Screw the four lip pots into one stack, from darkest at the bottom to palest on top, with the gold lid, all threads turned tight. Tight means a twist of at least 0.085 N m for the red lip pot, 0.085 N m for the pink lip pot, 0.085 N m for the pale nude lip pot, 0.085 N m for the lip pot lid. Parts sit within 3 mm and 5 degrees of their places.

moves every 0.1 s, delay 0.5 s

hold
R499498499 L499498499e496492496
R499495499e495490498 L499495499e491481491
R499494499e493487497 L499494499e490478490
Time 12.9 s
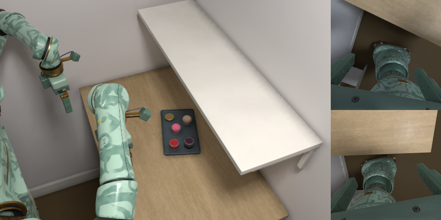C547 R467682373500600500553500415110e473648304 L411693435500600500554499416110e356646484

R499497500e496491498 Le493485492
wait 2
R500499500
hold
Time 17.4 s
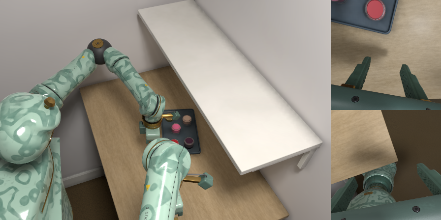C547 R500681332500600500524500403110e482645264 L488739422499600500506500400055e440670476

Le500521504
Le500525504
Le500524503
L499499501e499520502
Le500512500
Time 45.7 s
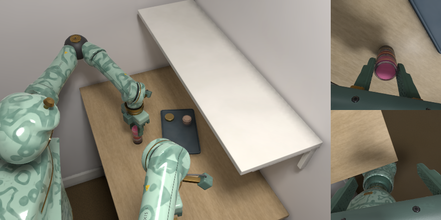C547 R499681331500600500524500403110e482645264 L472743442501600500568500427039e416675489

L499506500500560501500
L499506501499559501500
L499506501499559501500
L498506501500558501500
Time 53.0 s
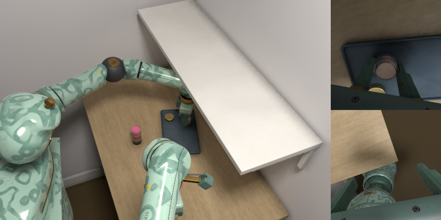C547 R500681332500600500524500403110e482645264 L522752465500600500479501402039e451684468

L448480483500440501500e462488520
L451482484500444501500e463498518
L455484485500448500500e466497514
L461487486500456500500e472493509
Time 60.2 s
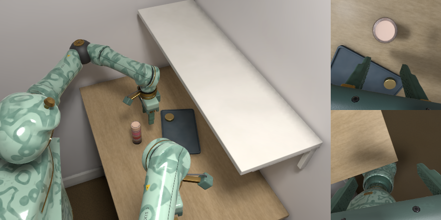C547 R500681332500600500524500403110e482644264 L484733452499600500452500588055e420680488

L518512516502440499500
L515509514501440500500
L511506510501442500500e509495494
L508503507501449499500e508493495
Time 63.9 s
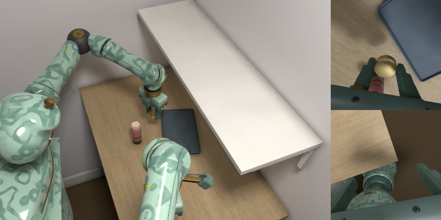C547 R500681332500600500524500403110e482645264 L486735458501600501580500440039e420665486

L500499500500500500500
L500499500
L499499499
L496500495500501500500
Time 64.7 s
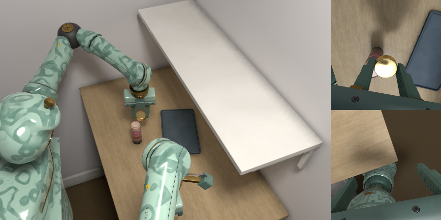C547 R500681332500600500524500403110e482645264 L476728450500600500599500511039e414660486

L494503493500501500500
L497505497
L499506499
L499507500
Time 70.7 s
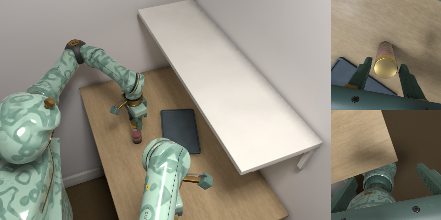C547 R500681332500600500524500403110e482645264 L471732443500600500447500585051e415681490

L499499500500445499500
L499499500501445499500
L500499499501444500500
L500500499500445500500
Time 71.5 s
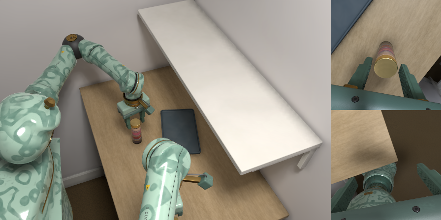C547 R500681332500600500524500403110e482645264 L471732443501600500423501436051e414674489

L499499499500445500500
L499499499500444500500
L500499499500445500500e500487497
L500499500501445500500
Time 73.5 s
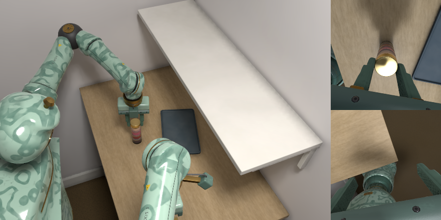C547 R500681332500600500524500403110e482644264 L471731442500600500600500506039e414661486

L498505502499556501500
L498505502500557501500
L498505502500556501500
L498505502500556501500
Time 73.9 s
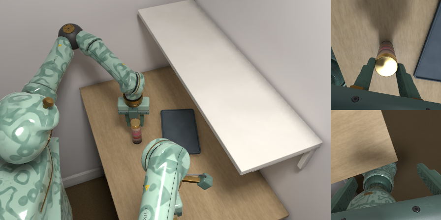C547 R499681331500600500524500403110e482644264 L471732442500600500600500494039e415662486

L499505503500556501500
L499505503500556501500
L499505503500557501500e499508502
L499505503500556501500e500507501
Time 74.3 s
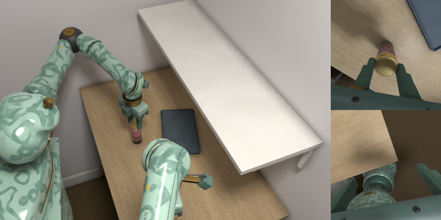C547 R499681331500600500524500403110e482644264 L470732442501600500566500425039e414667488

L500505503500556501500e502508500
L500505503500557501500
L500505503501556501500
L500505502501556501500
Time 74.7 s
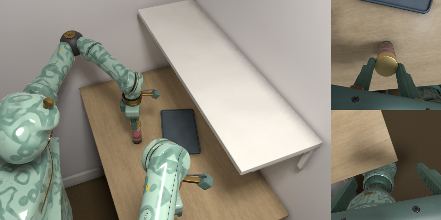C547 R499681331500600500524500403110e482644264 L470732443501600500502500400039e413671489

L501505502501557501500
L501505502500556501500
L501505502500556501500
L500505502500556501500
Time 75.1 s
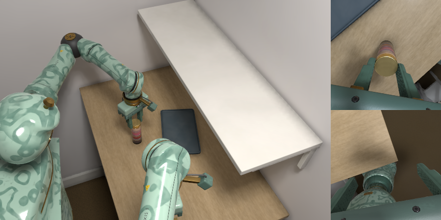C547 R499680331500600500524500403110e482644264 L471732443501600499423500437039e413674489

L500505501500557501500
L501505501500557501500e502506500
L501505500500557500500
L500505500500557500500
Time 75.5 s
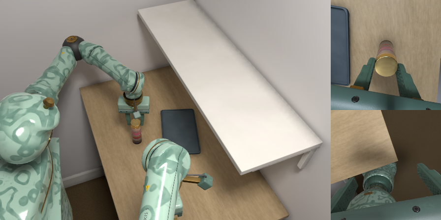C547 R499681331500600500524500403110e482644264 L471732443500600500400500502039e414677490

L500505500501557500500
L500505500501556501500
L500505500500556501500
L500505500500557501500
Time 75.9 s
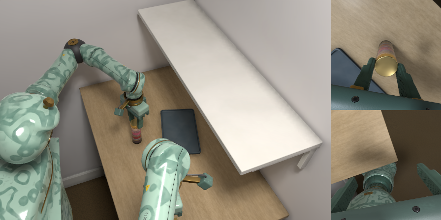C547 R499681331500600500524500403110e482644264 L471732443500600499439501579039e415680490

L499504500500556501500
L499504500500557501500
L499504500500553501500
L499504500500534500500
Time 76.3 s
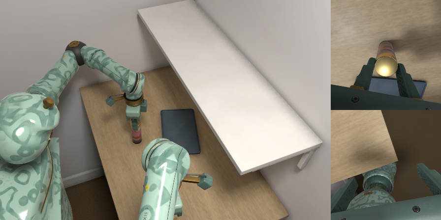C547 R499681331500600500524500403110e482644264 L471732443500600500515500599039e415683490

L499504501500513500500
hold
L500504501
L500504501500501500511
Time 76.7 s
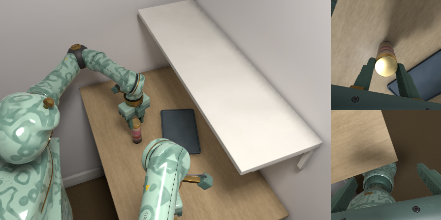C547 R499681331500600500524500403110e482644264 L471732442500600500576500565039e416687489

hold
hold
hold
L499499499500496500500e500495500
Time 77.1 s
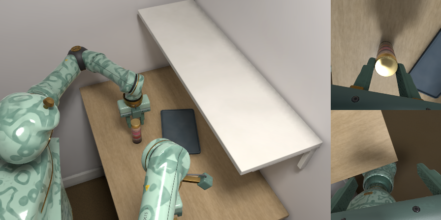C547 R499681331500600500524500403110e482644264 L471732442501600500595499531039e416688489

L499499500500477500500
L500499500500457500500
L500499500500447499500
L500499500501445499500
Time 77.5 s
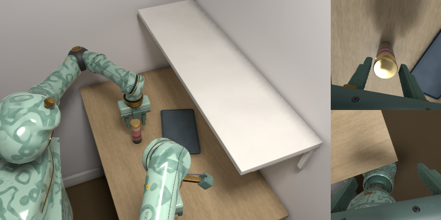C547 R500681332500600500524500403110e482645264 L471734442500600500595500530050e416689489

L499500500500444499500
L499500499500444499500
L499499499500444500500
L499499500500444500500
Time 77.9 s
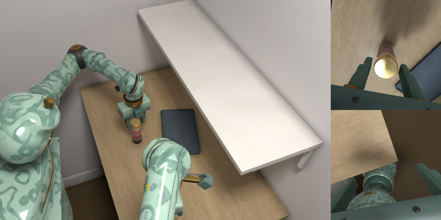C547 R500681332500600500524500403110e482644264 L471733442500600500582500558050e416686490

L500499500500444499500
L499499500501445499500e499489500
L499499500501444500500
L500499500500444500500
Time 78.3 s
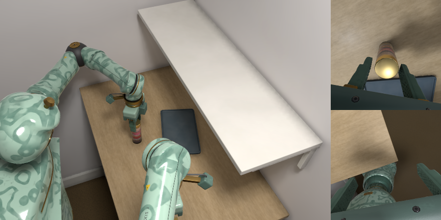C547 R500681332500600500524500403110e482644264 L471733442501600500516500599050e415684490

L500499500500444499500
L499499500500445499500
L499499499500444500500
L499499499500444500500
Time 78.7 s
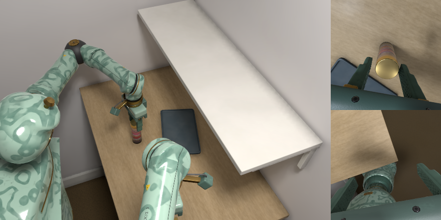C547 R500681332500600500524500403110e482644264 L471733442501600500440500580050e415680490

L500499500500445500500
L500499500500444500500e499488499
L499499500500444500500
L499499499501444500500
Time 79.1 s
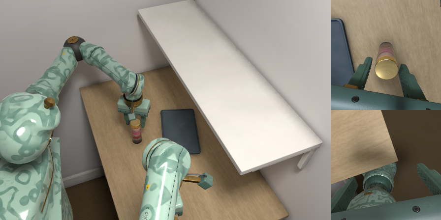C547 R500681332500600500524500403110e482645264 L471733443501600500401501512050e414677489

L499499499501445500500
L500499500501445499500
L499499500500444499500
L499499500500444500500
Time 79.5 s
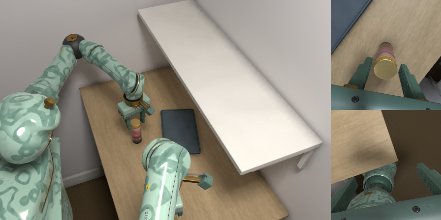C547 R500681332500600500524500403110e482644264 L471733443500600500423500436050e414673489

L500499500500445500500
L500499499500445499500
L499499499500444499500e499489497
L499499500500444500500
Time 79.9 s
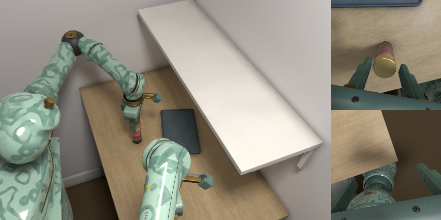C547 R500681332500600500524500403110e482644264 L471732443500600500492500400050e414670488

L500499500500445500500
L500499500501448500500
L499499500501467500500
L499499499500487500500
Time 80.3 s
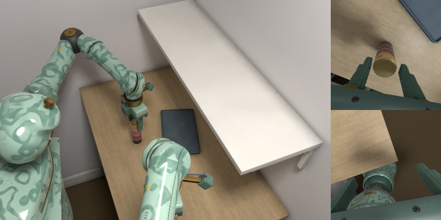C547 R500681332500600500524500403110e482644264 L471732443500600500566500425050e414666488

hold
hold
L499500500500500500482
hold
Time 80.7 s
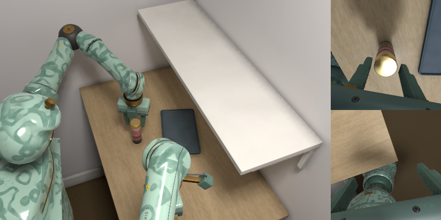C547 R500681332500600500524500403110e482645264 L471732443500600500599500485050e414662486

hold
hold
hold
L500503500
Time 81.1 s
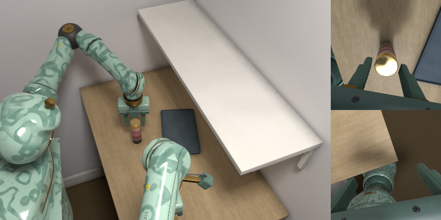C547 R500681332500600500524500403110e482645264 L471732443500600500600500506050e414661486

L500505500500504500500
L499506500500523500500
L499506501499543500500
L499506501499553500500
L499506501499556500500
L499506501500556500500
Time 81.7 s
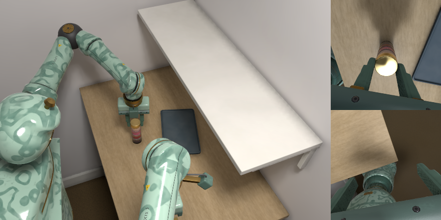C547 R499681331500600500524500403110e482645264 L471732443500600500600500506039e414661486

L499506502499556501500
L499506502499556501500e499508502
L500506502499556501500e499507503
L500506502500556500500e500509502
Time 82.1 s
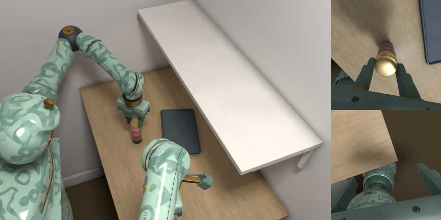C547 R499681331500600500524500403110e482645264 L470732443500600500590500457039e414664487

L500506502500556501500e500512502
L500506501500556501500
L500506501499556501500
L500506501499556501500
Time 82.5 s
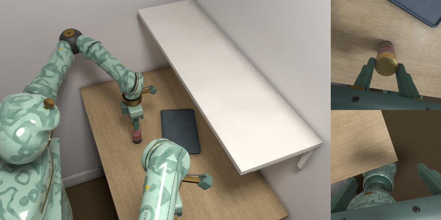C547 R499680331500600500524500403110e482645264 L470732443500600500523500403039e413668488

L501506501500556501500
L501506501500557501500
L500506501500556501500
L500506501500556501500
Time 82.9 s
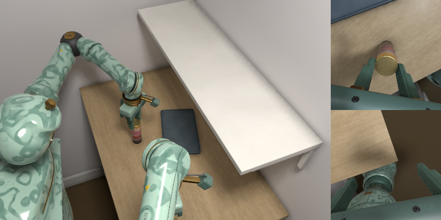C547 R499681331500600500524500403110e482645264 L470732443501600501445501416039e413671489

L500506500500556502500e502505500
L500506500500556502500
L500506500500556501500
L500506500500557501500
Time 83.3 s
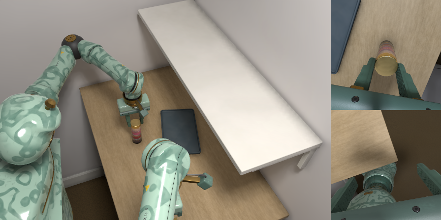C547 R499681331500600500524500403110e482645264 L471732444501600500404501471039e413675490

L500506500501557502500
L499505500501556501500
L499505500500556501504
L499505501500556501500
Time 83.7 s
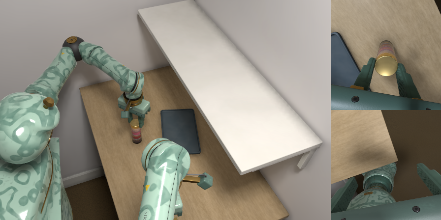C547 R499681331500600500524500403110e482644264 L471732443501600500418501557039e414677490

L499505501501557501500
L498505501501556501500
L499505500501556501500
L499505501501556501500e501506500
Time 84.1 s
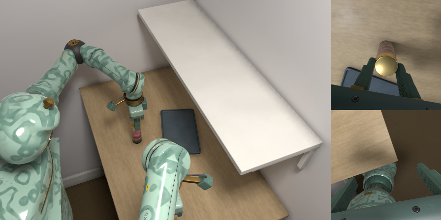C547 R499681331500600500524500403110e482645264 L472733443501600500475501597039e414681490

L499505501501552501500
L499505501500534501500
L499505501500515500500
hold
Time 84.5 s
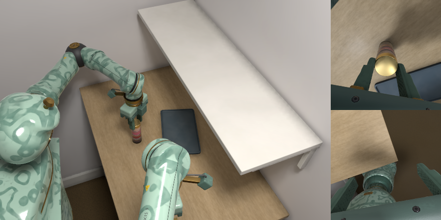C547 R499681331500600500524500403110e482644264 L471733442501600499560500580039e415685490

hold
R500500501500500500460 L500505502501500501511
R500500501500500500460
R500500500500500500460 L500504501500500500500
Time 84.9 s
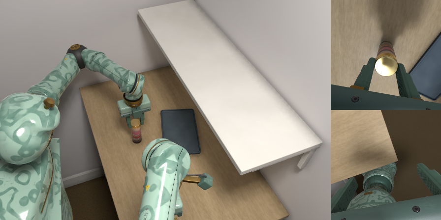C547 R499681331500600500524500403110e482645264 L471733442500600499595500532039e415686490

R499499499500500500485
R499499499
hold
R500501502 L500500500500496500500
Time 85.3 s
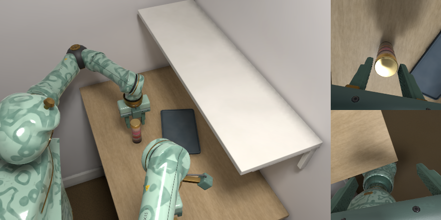C547 R499681332500600500524500403093e482645264 L471734443500600500595500531050e415687490

R498505507501502502500 L499499500500477500500
R496509513502505505500 L499499500500456499500
R494515521504507509500 L500499500500445499500
R493519528505509511500 L500499500500443500500
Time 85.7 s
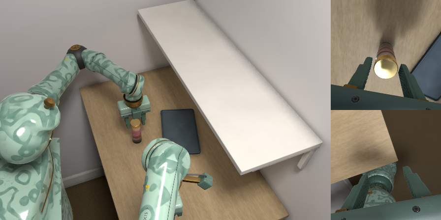C547 R499680331500600500524500403063e482645264 L471734443500600500595500531050e415687490

R491522532506511513500 L500499499500443500500
R490524535506512514500 L499499499501442499500
R490525536506512514500 L499499500501442499500
R491524537507512514500 L499499500500443499500e498489500
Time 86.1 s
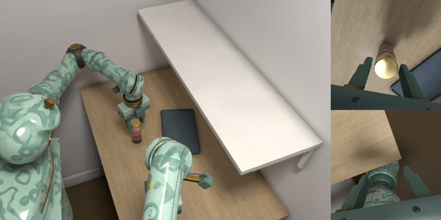C547 R499683335496600502519503402063e484646266 L471734443501600500574500567050e415686490

R491524537507512514500 L500499500500442500500
R491523537507512514500 L500499500500443500500
R492524537507512515500 L499499500500443500500
R492523537507513515500 L499499500501443499500
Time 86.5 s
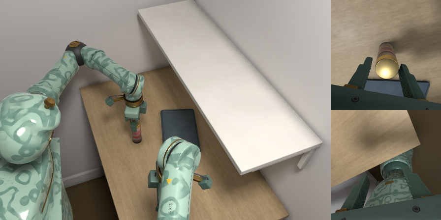C547 R495691347480597510505511401063e491655273 L471734443500600500511500599050e415683490

R492523537507513514500 L499499499501442499500
R493523537507512513500 L499499499500443500500
R493523537507512514500 L499499500500443500500
R493523537507512514500 L500499500500443500500e501489498
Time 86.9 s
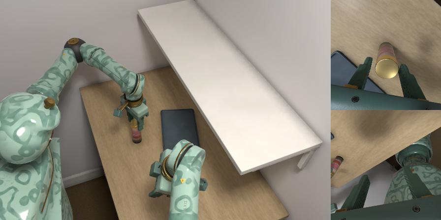C547 R492702363464590523485519403063e498667281 L471733443500600500434500575050e415679490

R493523537507513514500 L500498499500442499500
R493522537507513514500 L499498500500443499500
R494522537507513514500 L499499500500443500500
R495523538507512514500 L499499500500443500500
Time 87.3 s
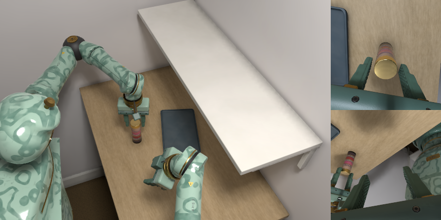C547 R488712378452579538464522409063e501681288 L471733443500600500400500502050e414676490

R495522537506512514500 L499499500501443500500
R494522537506513514500 L499499500501446500500
R495522537507513513500 L500499499500465500500
R496522537507513513500
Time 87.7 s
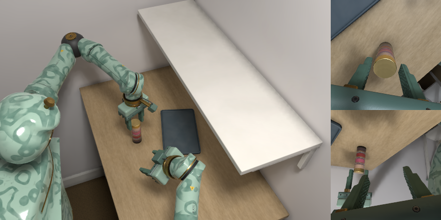C547 R485722395444562556442519421063e501696294 L471733443501600500438500421050e414673489

R496521534506512513500
R497518529505510511500
R498514522504508508500 L499500500500500500500
R498509515503506505500
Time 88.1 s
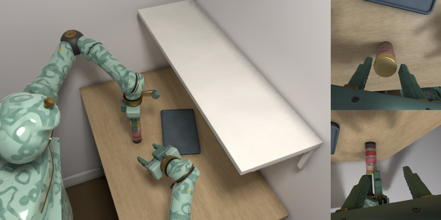C547 R483730409444547568428513432063e497711302 L471733443500600500504500400050e414669489

R499505508502504503500
hold
hold
hold
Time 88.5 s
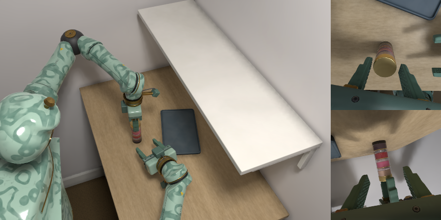C547 R481739423448531580417503445063e490724310 L471733443500600500515500401050e414669488

hold
L499499500500500500486
hold
hold
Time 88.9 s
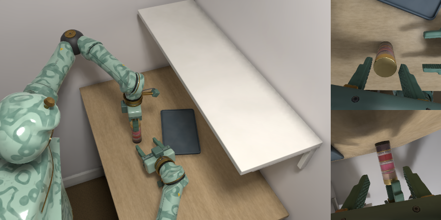C547 R481742427452526584413500450063e487728312 L471733443500600500516500401050e414669488

hold
R499500501 L500499499
R494502509 L500496499
R489505518 L500491500
R486507524 L499484500
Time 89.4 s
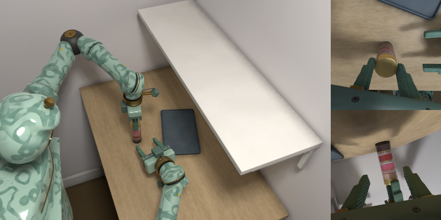C547 R481742427452526584413500450063e487728312 L471733443500600500516500401040e414669488

R485508525 L499480500
R485508525 L500481499e498489498
R485508525 L500485499e498489498
R486508523 L500491500e499495499
R488507519 Le499498500
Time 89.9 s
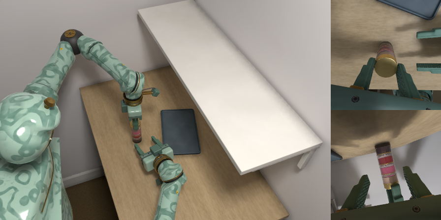C547 R479743430452526584413500450063e485728315 L471732443500600500516500401040e414669488

R494504511
R498500504 L499499499
L499499499
hold
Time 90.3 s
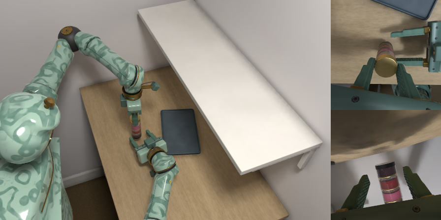C547 R472747442451526584414500450063e481729326 L471724443500600500516500401040e413665488

hold
hold
hold
hold
